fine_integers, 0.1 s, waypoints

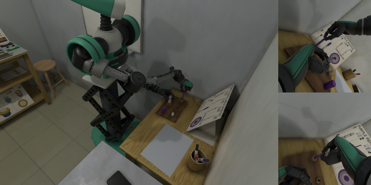R 496 245 133, 4 3 -100, 75 65 5, 1, tips 15 35 124, 17 56 125, 6 44 65, -9 40 58, -21 41 53. L 412 172 82, 66 -75 0, -75 -66 1, 16, tips 15 -28 124, 24 -59 126, 6 -60 125, -10 -40 60, -21 -39 55. Base. Camera 588 -732 916, -33 68 -66, 89 45 1
49590,24550,13264,12924,28336,631,55,1504,3465,12384,1666,5623,12547,618,4417,6532,-944,4020,5797,-2132,4073,5264,41248,17249,8215,17167,-7737,17063,1585,1497,-2844,12417,2443,-5883,12608,592,-5976,12540,-973,-3974,6050,-2060,-3927,5478,0,0,0

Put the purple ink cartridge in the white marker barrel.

49654,24521,17359,13150,28357,596,0,1601,4471,12057,1799,4609,12156,615,4413,6361,-950,4025,5824,-2110,4102,5202,41177,17291,8248,17102,-7696,17085,196,1583,-4025,12094,2297,-5234,12388,562,-5413,12277,-976,-4078,5784,-2062,-3927,5301,-2,3,-6
